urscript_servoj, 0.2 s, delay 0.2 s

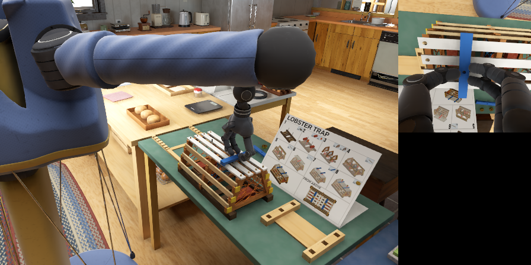R joints 103 50 -114 124 -72 -1 61, 628 -264 970, 1 4 -100, -18 98 4, 14, tips 0 -20 159, 15 17 160, -15 17 161. Torso joints 772. Camera 96 -1127 1575, 35 82 -45, 92 -39 1
servoj([1.8062, 0.8724, -1.9887, 2.1610, -1.2547, -0.0114, 1.0729])
rq_move(231)
set_thumb([0.000, -0.020, 0.159])
set_index([0.015, 0.017, 0.160])
set_middle([-0.015, 0.017, 0.161])
set_torso([0.772])

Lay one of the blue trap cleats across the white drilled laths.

servoj([1.8022, 0.8691, -2.0029, 2.1571, -1.2404, -0.0215, 1.0697])
rq_move(255)
set_thumb([0.000, -0.013, 0.156])
set_index([0.015, 0.012, 0.158])
set_middle([-0.015, 0.011, 0.158])
set_torso([0.776])
